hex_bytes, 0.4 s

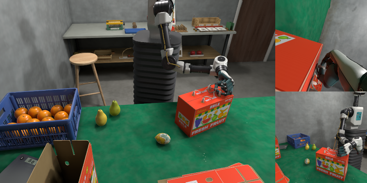R 440 567 846, -66 42 -62, 67 -4 -74, 0, tips 17 37 105, 18 58 108, 6 45 63, -10 43 56, -22 42 51. Base. Camera 781, 0 55 84, 100 0 0

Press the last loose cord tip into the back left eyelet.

8297FC81C800800800FFF8008008008008008008008008008017FF7EF800800800800800800
